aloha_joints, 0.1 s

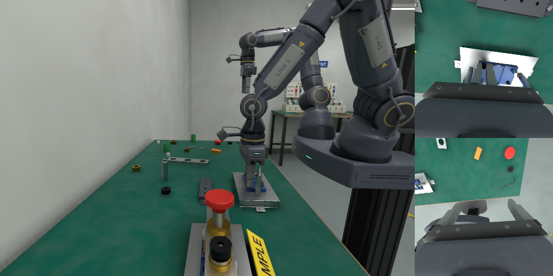R joints -2 7 12 100 -21 80 19, 391 -214 313, 0 0 -100, 0 -100 0, 110. L joints 0 37 -7 110 -29 34 22, 433 241 51, 0 0 -100, 6 -100 0, 9. Torso joints 507. Base. Camera 540 787 314, 3 -97 -23, -100 -4 1
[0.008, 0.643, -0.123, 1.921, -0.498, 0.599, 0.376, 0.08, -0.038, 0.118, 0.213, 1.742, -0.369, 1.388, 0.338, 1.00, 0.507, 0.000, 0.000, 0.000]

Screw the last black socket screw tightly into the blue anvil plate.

[0.117, 0.640, 0.013, 1.919, -0.621, 0.637, -0.007, 0.00, -0.038, 0.118, 0.213, 1.741, -0.370, 1.389, 0.339, 1.00, 0.507, 0.000, 0.000, 0.000]
